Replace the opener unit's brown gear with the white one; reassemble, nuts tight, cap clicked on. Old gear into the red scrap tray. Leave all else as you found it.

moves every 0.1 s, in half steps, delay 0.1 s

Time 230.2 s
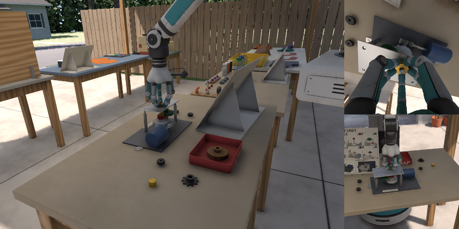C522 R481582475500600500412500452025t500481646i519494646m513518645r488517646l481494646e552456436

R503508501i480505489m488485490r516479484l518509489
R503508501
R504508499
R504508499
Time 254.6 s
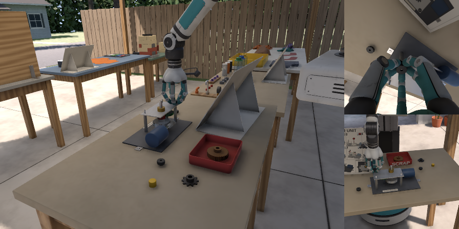C522 R496586495500600500414500448021t500482646i517494646m511515646r489516645l482494646e558458446

R500496500500606500500
R501496502500606500500
R501496502500606500500
R503496501501606502500
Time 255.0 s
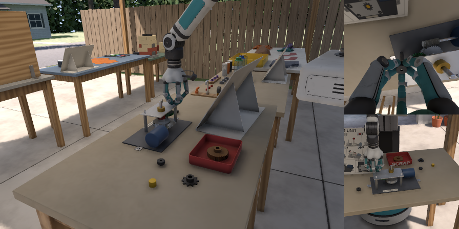C522 R496586495501600500403501523021t500482646i517494646m511515646r489516645l483494646e557458447

R503496501501606502500i483508489r508485490
R501496502498606501500
R501496502498606501500
R503496501500606500500
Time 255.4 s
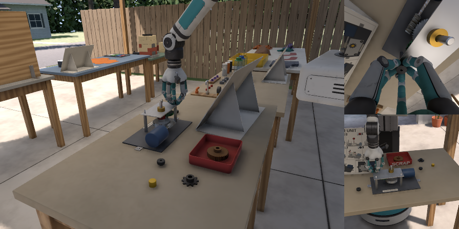C522 R495586495500600500447500585021t500482646i517494646m510515646r489515645l483494646e557458447

R503496501500606500500
R504496502500606500500
R504496502500606500500
R503496501500606500500
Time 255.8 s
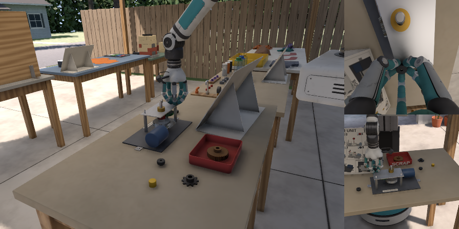C522 R495586495500600500522500598021t500482646i517495646m510515646r489515645l483493646e557458447

R503496501500606500500
R504496499500606500500
R504496499500606500500l517507490
R504496499500606500500
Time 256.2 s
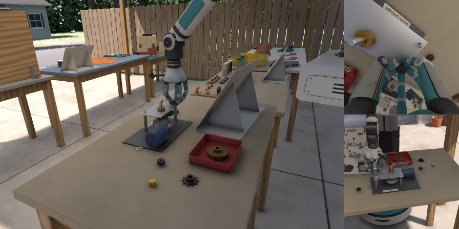C522 R495586495500600500584500554021t500482646i517495646m510515646r489515645l483494646e557458447

R504496499500606500500t500510495i488505493m492488492r507489494l512505493
R504496499500606500500t500503498i496501498m498496498r502497498l504501498
R504496499500604500500t500499500i501500500m500501500r499500500l500499500
R504496499500572500500r499500500
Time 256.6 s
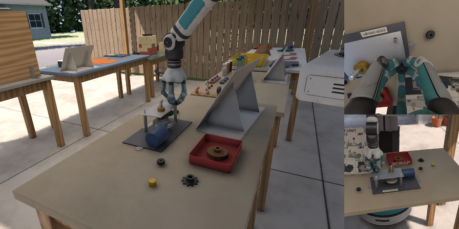C522 R495586495500600500598500479023t500481647i518494646m511516647r488516646l482494646e558458447

R503496501500530500500m500501500r499500500l500500499
Rt500500499i500500499r499501499l499500499
Rt500497499i503500499m502503499r498503499l497499499
R502498499500500500500t500496499i504499499m502504499r497504499l496499499
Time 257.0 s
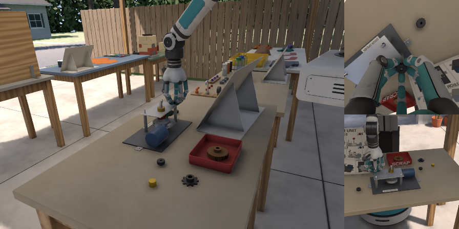C522 R495586495500600500591500458026t500480647i519494646m512517647r487517646l480493646e558458447

R502498499500496500500m502503500r498502500l497499500
R504498499500460500500t500497501i502499501r499501501
R504498499500420500500l499500501
R503498501500400500500m501500500
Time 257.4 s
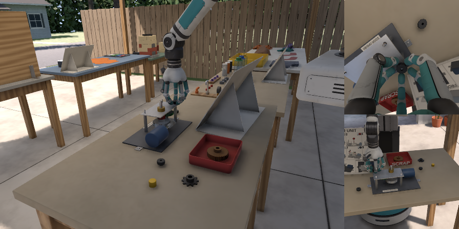C522 R496586495500600500597500476033t500476647i523493646m514520647r485520646l477492645e558458447

R503498501500394500500
R503498501500394500500r500500501
R503498501500394500500i501500500
R503498501500394500500
